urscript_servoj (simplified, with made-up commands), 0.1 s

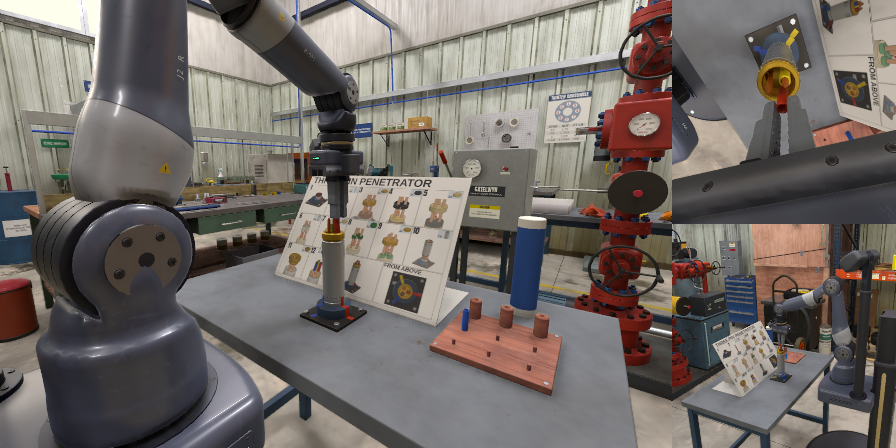R joints -4 17 92 0 70 98, 450 25 230, 1 -1 -100, 100 -8 1, 10. Torso joints 421. Base. Camera -39 -364 319, 76 62 -18, 63 -78 -1
servoj([-0.0670, 0.3048, 1.6065, -0.0064, 1.2167, 1.7157])
rq_move(231)
set_torso([0.421])
set_base([0.000, 0.000, 0.0000])

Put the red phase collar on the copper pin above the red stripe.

servoj([-0.0672, 0.3332, 1.6459, -0.0057, 1.1519, 1.7163])
rq_move(236)
set_base([0.000, 0.000, -0.0003])
